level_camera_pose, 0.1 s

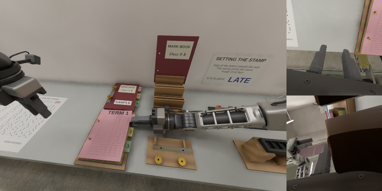R -34 376 260, -98 14 11, 14 99 -1, 16. L -317 262 214, 0 100 0, 96 0 -28, 32. Base. Head 4 42. Camera 428, 0 67 74, 100 0 0
R492594315402514511514599499016 L421565304500600500596500472032 B500500500 E500500

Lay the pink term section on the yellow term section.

R499588314401513511513599505016
